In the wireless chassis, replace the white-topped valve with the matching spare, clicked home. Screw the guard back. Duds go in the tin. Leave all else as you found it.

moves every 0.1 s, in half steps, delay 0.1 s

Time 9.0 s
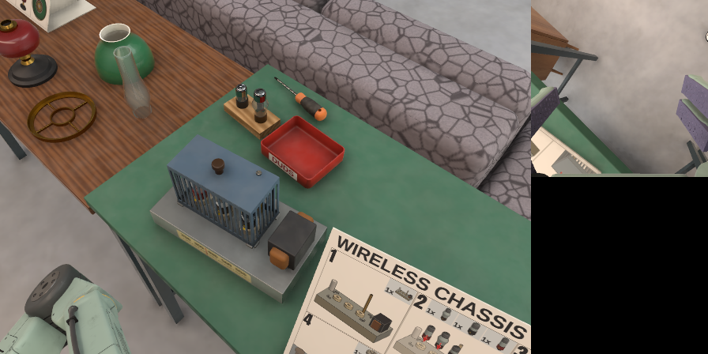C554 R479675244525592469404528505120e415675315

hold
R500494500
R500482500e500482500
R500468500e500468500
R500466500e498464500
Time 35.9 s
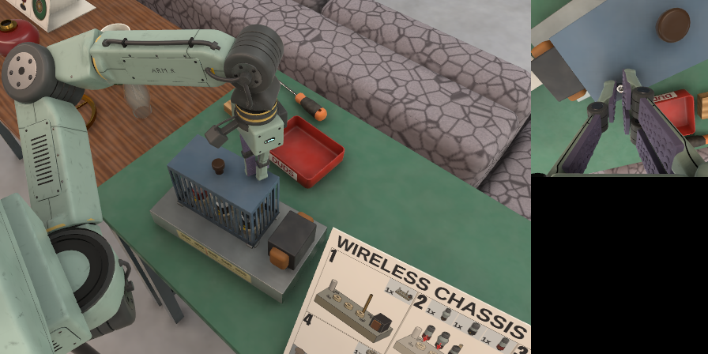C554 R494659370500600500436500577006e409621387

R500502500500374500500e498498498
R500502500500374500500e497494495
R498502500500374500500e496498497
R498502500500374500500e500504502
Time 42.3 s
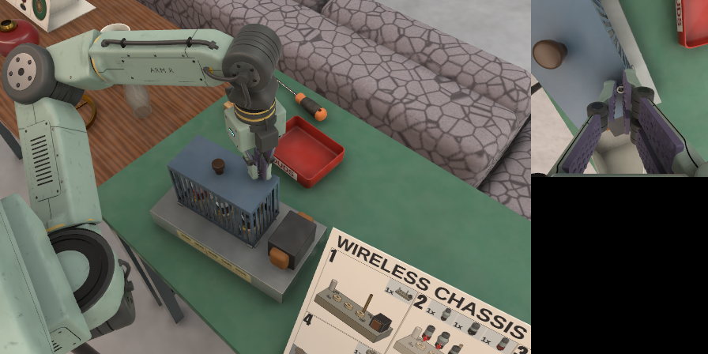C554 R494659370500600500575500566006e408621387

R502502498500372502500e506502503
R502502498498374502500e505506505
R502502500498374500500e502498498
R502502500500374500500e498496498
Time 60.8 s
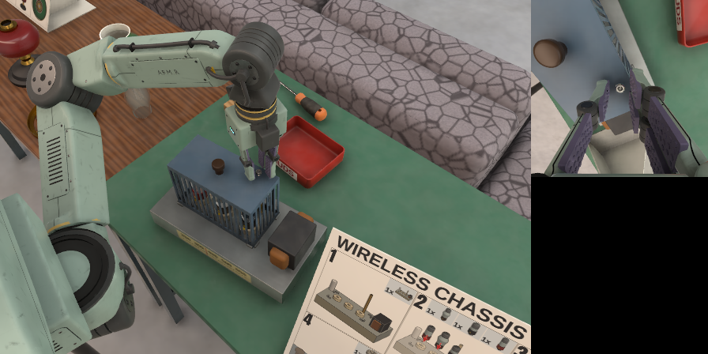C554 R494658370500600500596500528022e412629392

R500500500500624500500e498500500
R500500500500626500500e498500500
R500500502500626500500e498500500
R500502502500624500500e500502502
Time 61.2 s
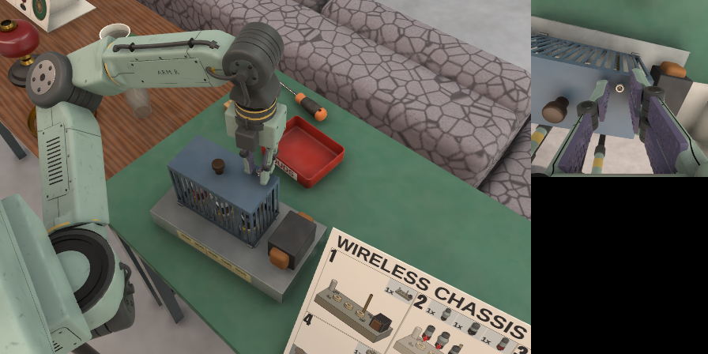C554 R494658370500600500582500443022e412629392

R502502500498622500500e498502502
R502504500498614500500e507514507
R502502500500584500478
R500502500500544498500
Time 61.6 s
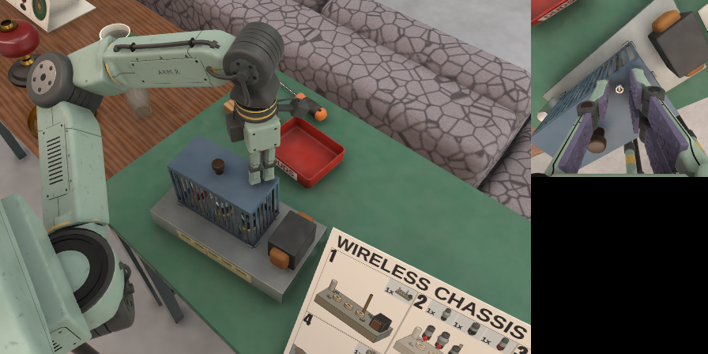C554 R494659370500600500513500401022e414632393

hold
hold
hold
hold
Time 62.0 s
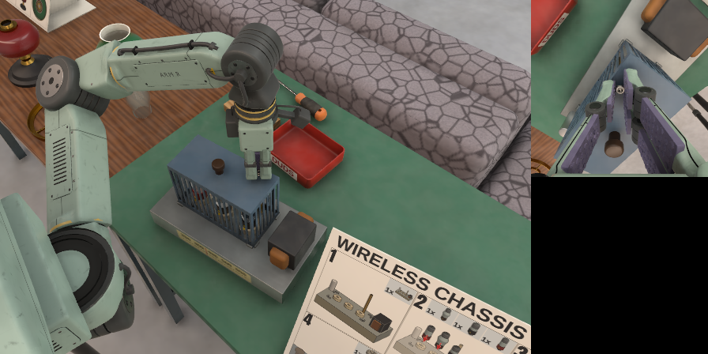C554 R494659370500600500502500400008e414633394

hold
hold
R500498498500478502500e491482492
R500498498500438502500
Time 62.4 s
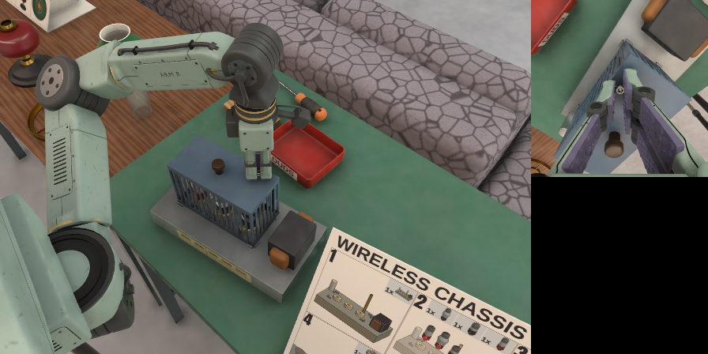C554 R494659370500600500504500400007e413632393

R498498498500404500500e472446471
R498498498500386500500e468436462
R498498498500376500500e480456472
R500498498500374500500e495486491
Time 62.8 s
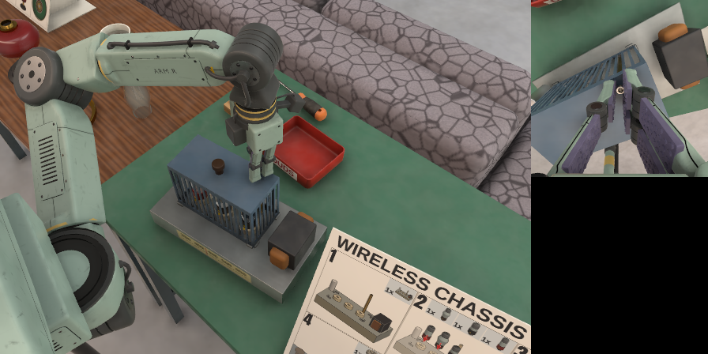C554 R494659370500600500567500426007e408621387

R500498498500376500500e502502502
R500498498500376500500e500496498
R500498498500374500500e499492496
R500498498500376500500e499494496
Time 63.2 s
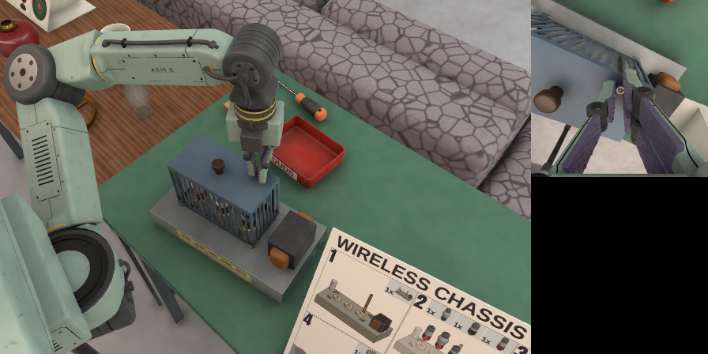C554 R494659370500600500600500505007e408621387

R500498498500372500500e502498500
R500498498500374500500e504502503
R502498498500374500500e506504503
R502498498500374500500e506504503
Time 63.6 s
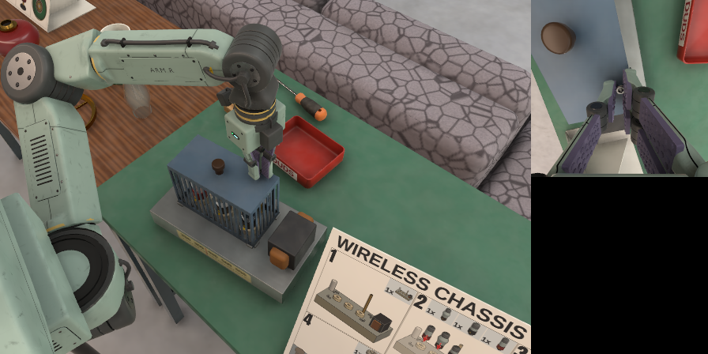C554 R494659370500600500558500582007e408621387

R502498498500374500500e504502503
R502498498500374500500e502500502
R502498500500376500500e502500500
R502498500500374500500e498496498
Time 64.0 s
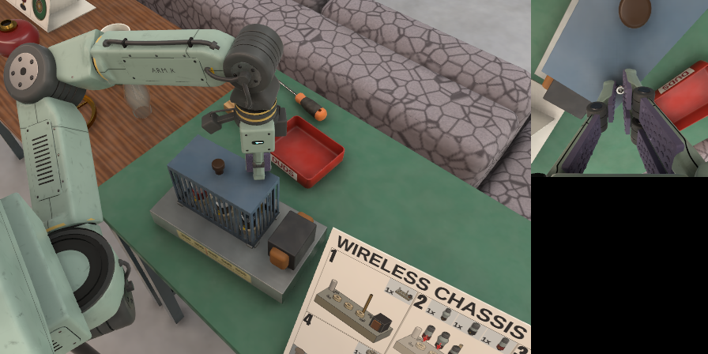C554 R494659370500600500472500596007e409621388

R500498500500372500500e498496498
R500498500500374500500e498500500
R500498500500376500500e500502500
R500498500500376500500e500500500
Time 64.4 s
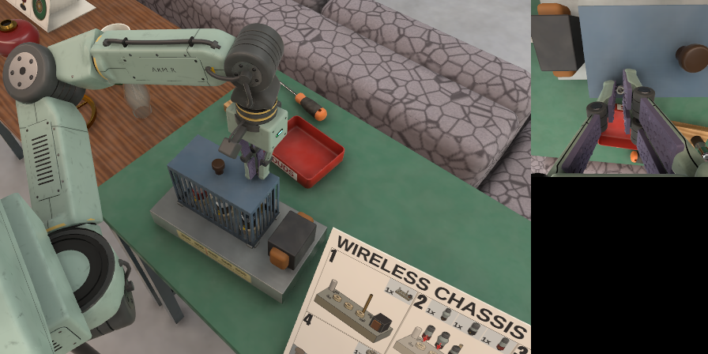C554 R494659370500600500407500538007e409621387

R500498500500376500500e500500500
R500498500500376500500e500500500
R500498500500380500500e500502502
R500498500500384500500e500500500
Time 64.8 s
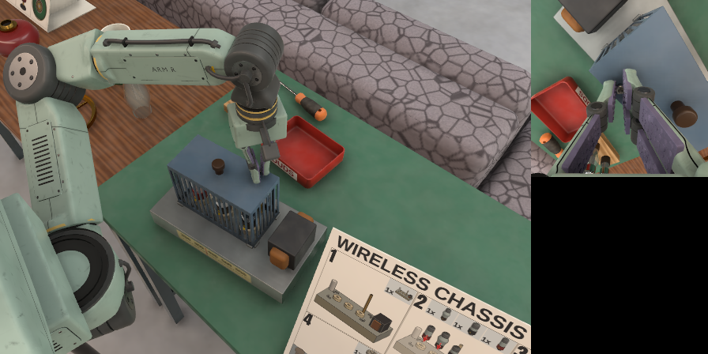C554 R494659370500600500413500451007e409621387

R500498500500416500500e502502502
R500498498500454500500
hold
hold
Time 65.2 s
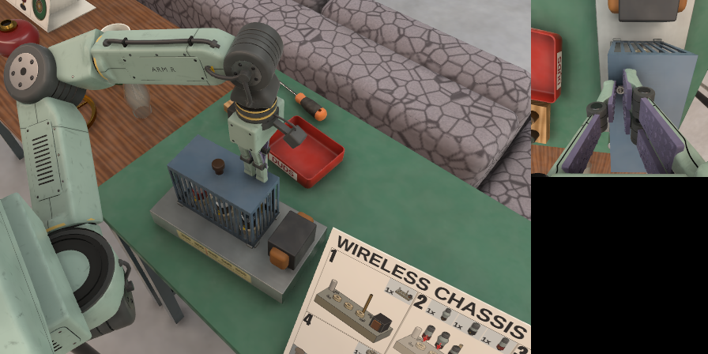C554 R494659370500600500446500416007e409621388

hold
R500500498500502500515
hold
hold
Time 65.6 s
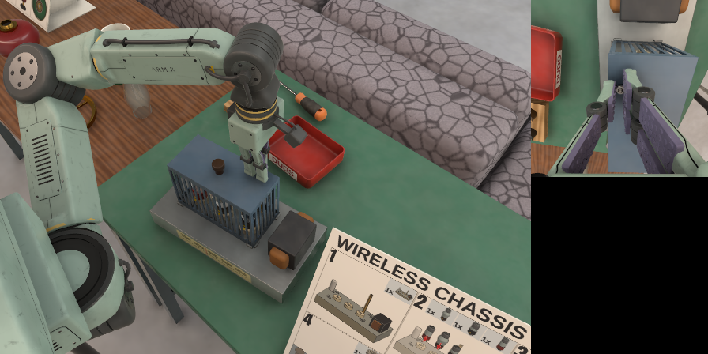C554 R494659370500600500446500416011e409621387

hold
hold
hold
R500498500500522500500
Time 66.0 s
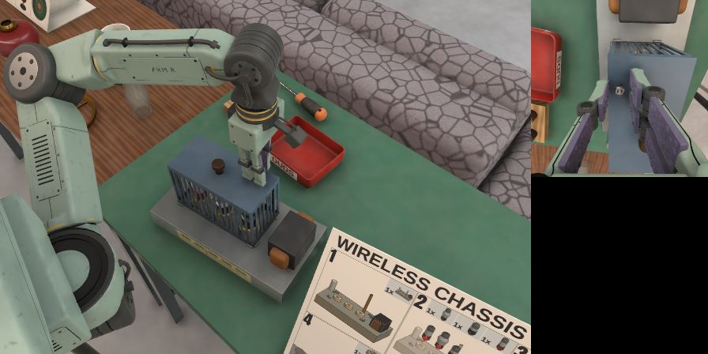C554 R494659370500600500446500416022e409621387

R500498500500564500500
R500498500500598500500e526550529
R500500500500616500500e519536519
R500498498500624500500e507514507
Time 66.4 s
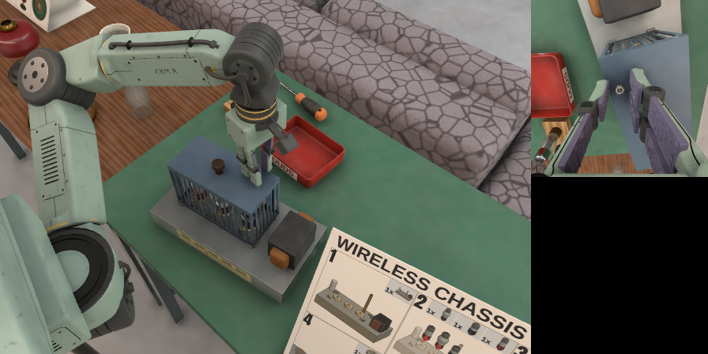C554 R494658370500600500413500451022e412629392

R500498498500628500500e502498498
R500500500500624500500e500496498
R500500500500624500500e498494498
R500500500500628500500e502502502
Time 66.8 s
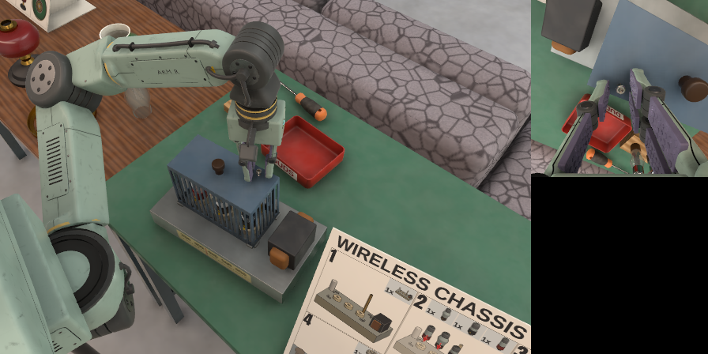C554 R494658370500600500408500538022e412628392

R498500498500624500500e502504502
R498500500500624500500e500500500
R498500500500626500500e497492495
R500500500500626500500e502502500
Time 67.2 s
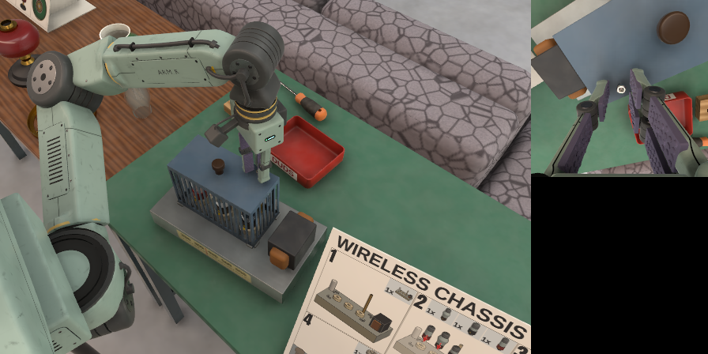C554 R494658369500600500472500596022e412628392

R500500500500626500500e504506503
R500500500500628498500e500504502
R498500500500626498500e494496497
R498500500500624500500e495492495
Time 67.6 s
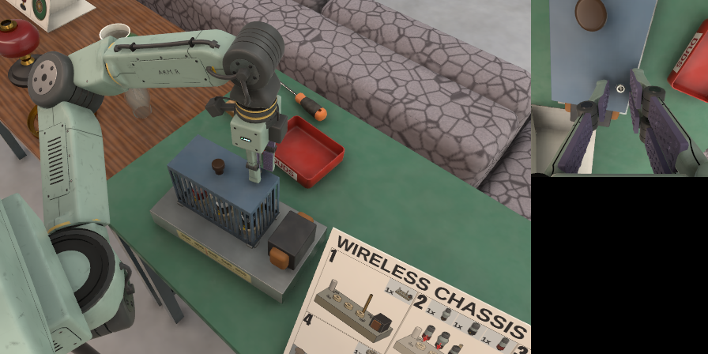C554 R494658369500600500558500581022e412629392

R500500502500624500500e497492495
R500500502500626500500e502504502
R500500502500626500500e503508505
R500500500500626500500e502502502
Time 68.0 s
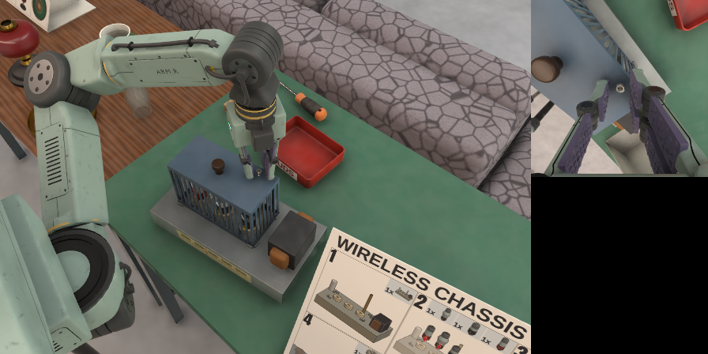C554 R494658370500600500600500507022e412629392

R502500500500628498500e496494497
R500500500500624498500e495492495
R500502502500626500500e500502500
R502502502500620500500e507510505
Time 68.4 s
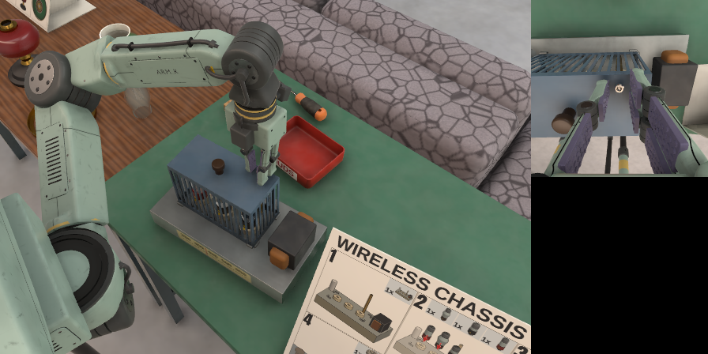C554 R494658370500600500566500425022e412628392

R502502500500614500500e514528514
R500502500500590500478e511520510
R500502500500544500500
hold
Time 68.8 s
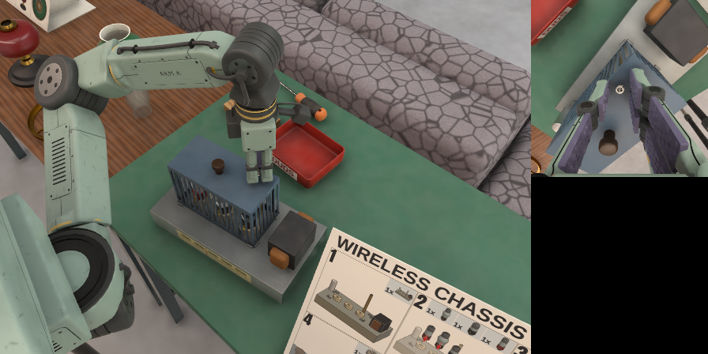C554 R494659370500600500502500400020e414632394

hold
hold
hold
hold
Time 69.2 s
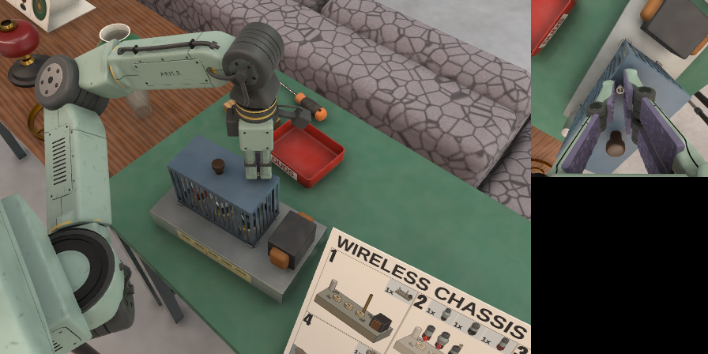C554 R494659370500600500500500400008e414632394

hold
R500500498500478500500
R500500498500436500500e481464483
R500500498500402500500e471442469
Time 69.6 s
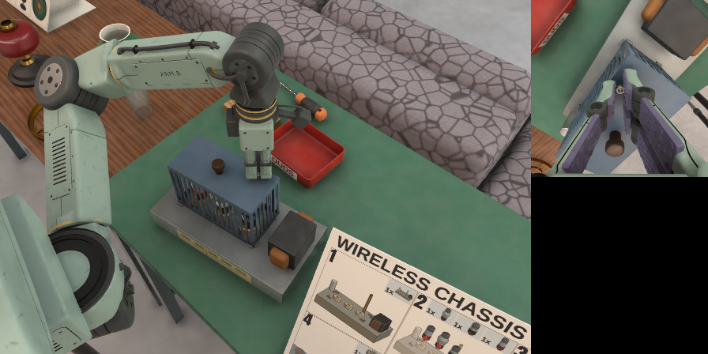C554 R494659370500600500511500401007e412629392

R498500498500384500500
R498500498500378500500e482460475
R500500498500376500500e493484491
R500500498500374500500e502500500
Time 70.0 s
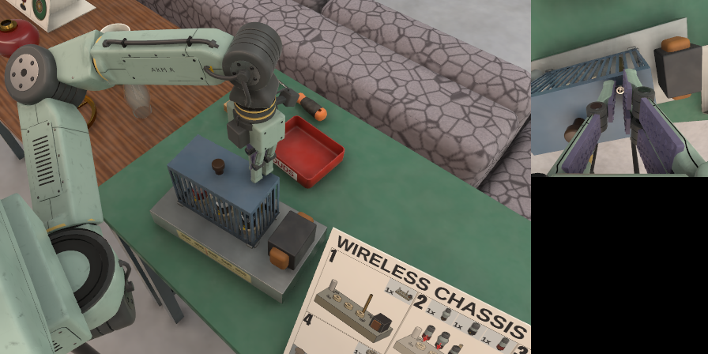C554 R494659370500600500581500441007e408621387

R500500498500374500500e503506505
R500500498500372500500e504504503
R500500498500372500500e502500500
R500500498500374500500e499494496
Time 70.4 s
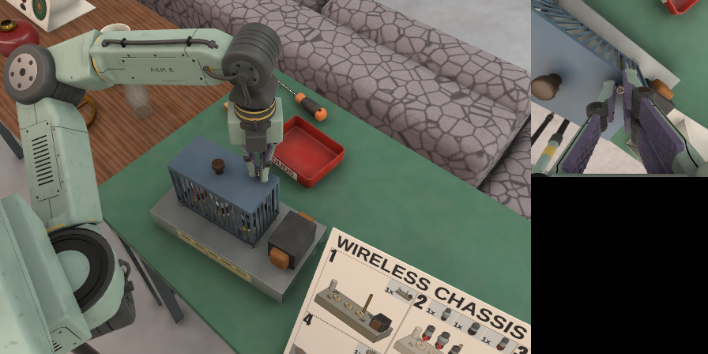C554 R494658370500600500596500527007e408621388

R500500498500376500500e499492496
R502500498498374500500e502498500
R502500498498378500500e504504503
R502500498500374500500e504504503
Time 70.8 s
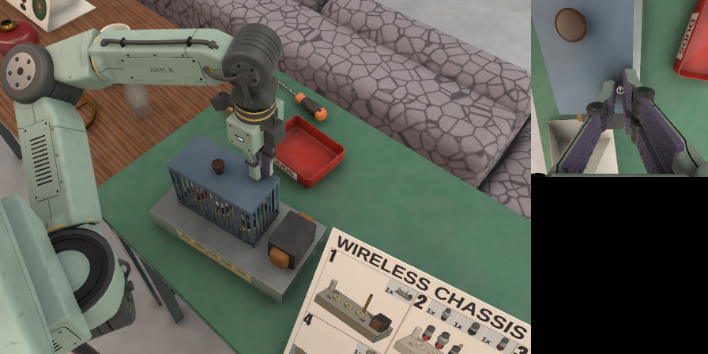C554 R494658370500600500539500592007e408621387

R502500498500376500500e504502501
R502500498500374500500e502500500
R502500500500374500500e502500500
R500500500498374500500e502502502
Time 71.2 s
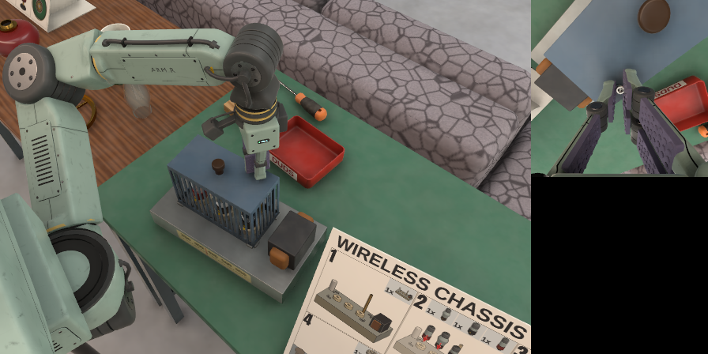C554 R494658370500600500453500588007e409620387

R500500500498374500500e504504503
R500500500500374500500e500500500
R500500500500374500500e498496498
R500500500500374500500e498496498
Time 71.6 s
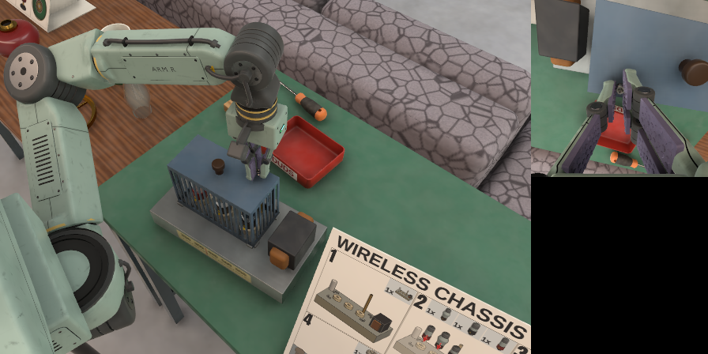C554 R494658370500600500402500518007e409620387

R500500500500374500500e500500500
R500500500500378500500e502504502
R500500500500386500500e500502500
R500500500500416500500e500504502
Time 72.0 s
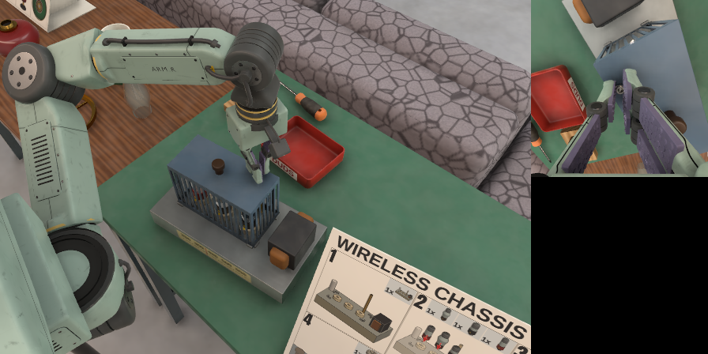C554 R494658370500600500423500436007e409620387

R500500500500456500500
hold
hold
R500500500500500500523
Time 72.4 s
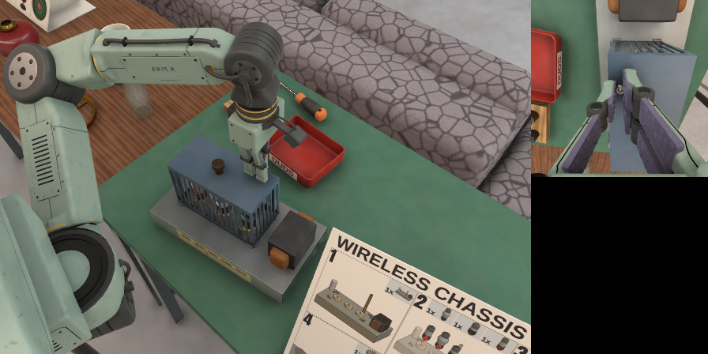C554 R494658370500600500445500417007e409621387

hold
hold
hold
hold
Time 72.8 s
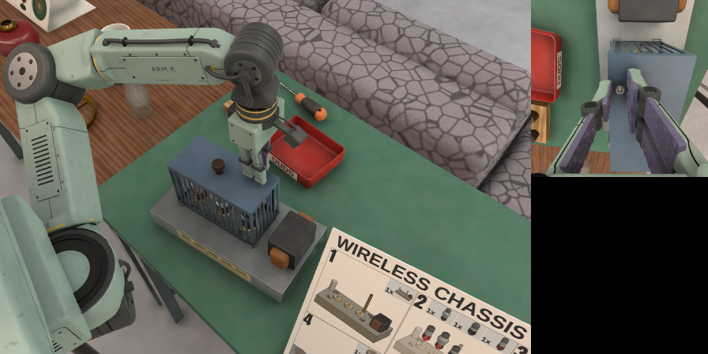C554 R494658370500600500445500417024e409620387

hold
R500498500
R500484500
R500466500500500500515
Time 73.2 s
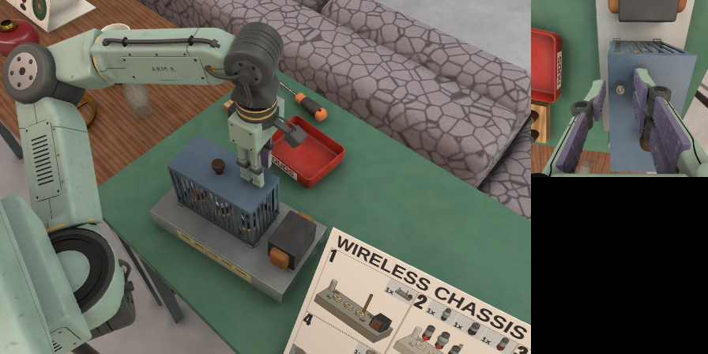C554 R494658370500600500445500417030e409620387

R500446500e512490498
R500436500500500500519e518490499
R500428500e524488500
R500430498e525486498
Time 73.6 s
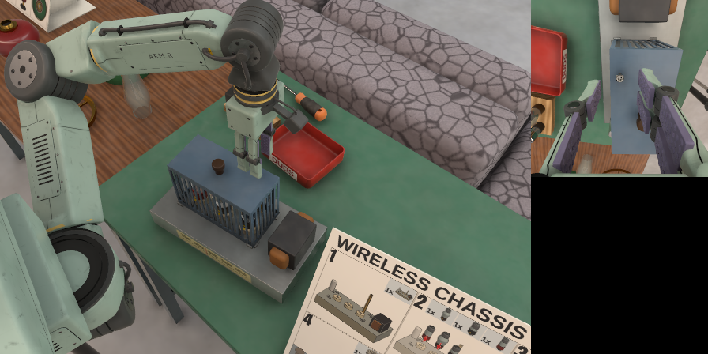C554 R494647370500600500445500417049e412618387

R500444498
R500462500
R502482502
R500494500
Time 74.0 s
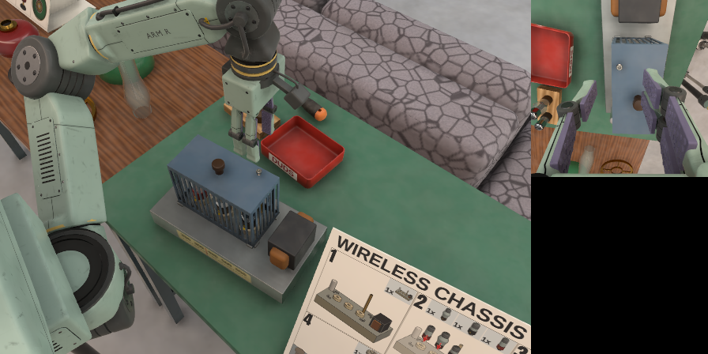C554 R494636370500600500445500417050e415615386

hold
hold
hold
B496504500
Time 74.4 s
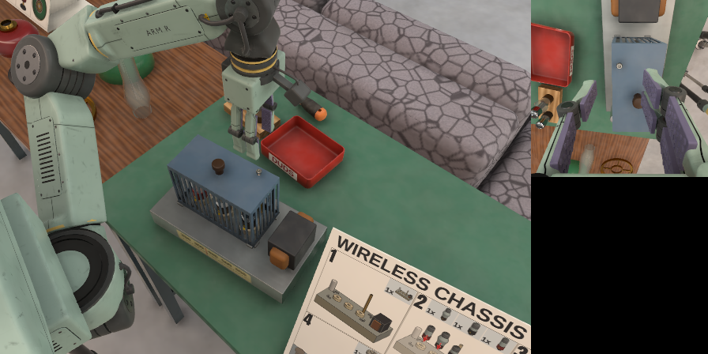C554 R494636370500600500445500417050e415615386

B490511500
B483519500
B478527500
B473533500
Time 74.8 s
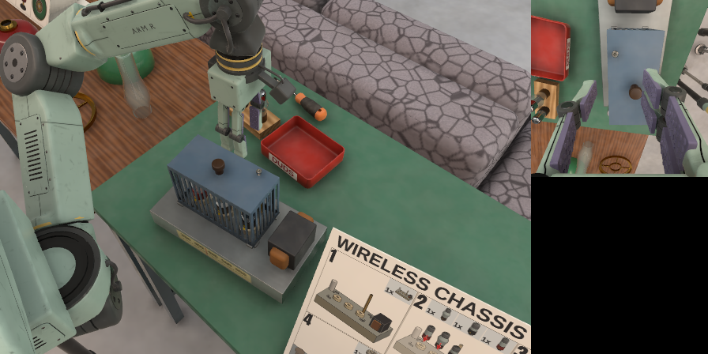C554 R485636372500600500445500417050e406615388

R500500502 B469537500
B467539500
B466540500
B467539500
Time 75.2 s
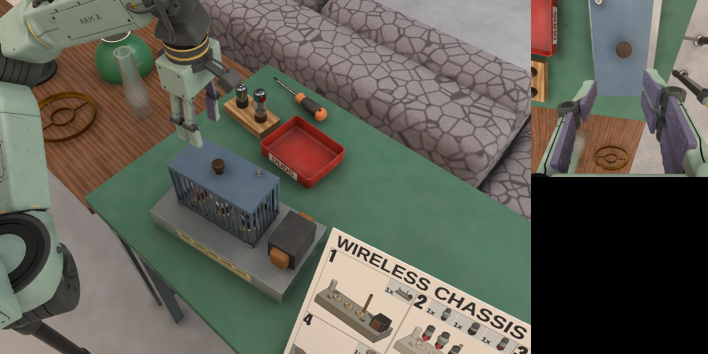C554 R465636378500600500445500417050e386615394

B469536500
B473532500
B478526500
B484520500
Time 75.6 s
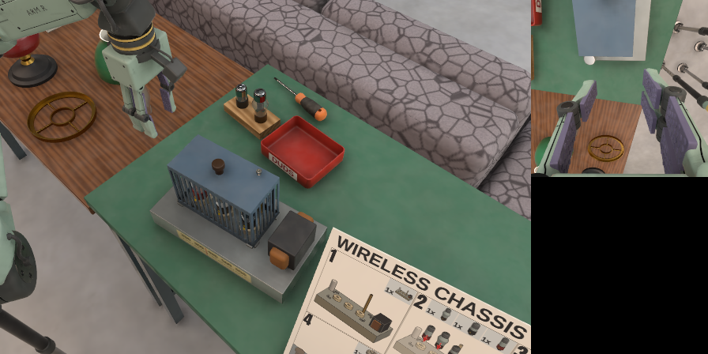C554 R448636383500600500445500417050e368615399

B491511500
hold
hold
hold
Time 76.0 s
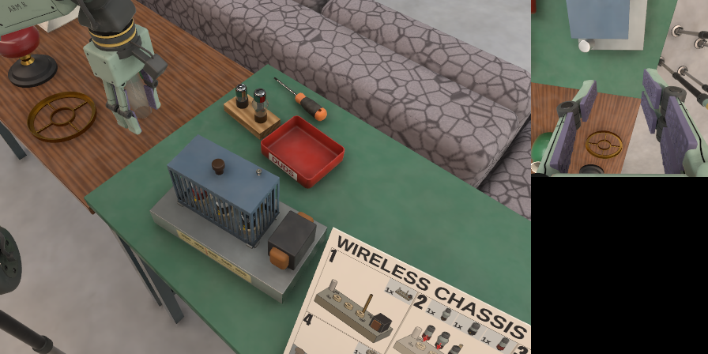C554 R444636384500600500445500417050e365615400

hold
hold
hold
hold
R505500497502520498500
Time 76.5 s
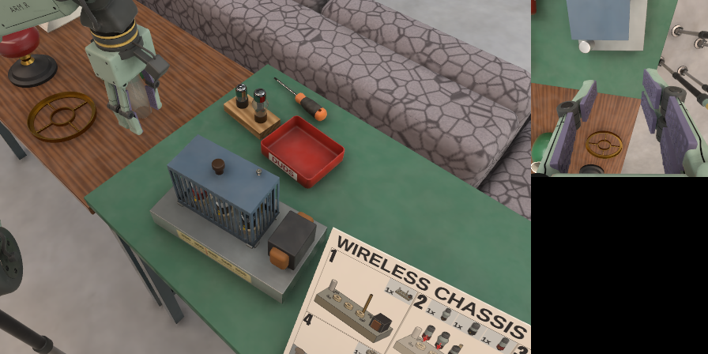C554 R444636384500600500445500417050e365615400

R507502493505544495500e503506505
R514506490509574493500e505510507
R514508488513592492500e515528519
R519510485517604493500e519532521
